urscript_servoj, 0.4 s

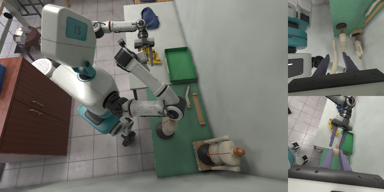R joints 141 56 -73 128 -61 102 29, 315 -189 1268, 55 10 -83, 67 -65 37, 26. L joints 99 1 -92 55 -15 82 99, 376 -177 1172, -66 -65 -38, 71 -70 -3, 55. Torso joints 380. Base. Camera -69 -510 1950, 30 25 -92, 60 -80 -2
servoj([2.4563, 0.9785, -1.2655, 2.2282, -1.0571, 1.7886, 0.4988]) # right
rq_move(203) # right
servoj([1.7228, 0.0100, -1.6063, 0.9664, -0.2572, 1.4380, 1.7255]) # left
rq_move(146) # left
set_torso([0.380])
set_base([0.000, 0.000, 0.0000])

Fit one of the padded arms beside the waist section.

servoj([2.4840, 1.0390, -1.2795, 2.0823, -1.0969, 1.8790, 0.3070]) # right
rq_move(255) # right
servoj([1.7288, 0.0112, -1.6035, 0.9256, -0.2543, 1.4825, 1.7211]) # left
set_base([0.000, 0.000, 0.0002])
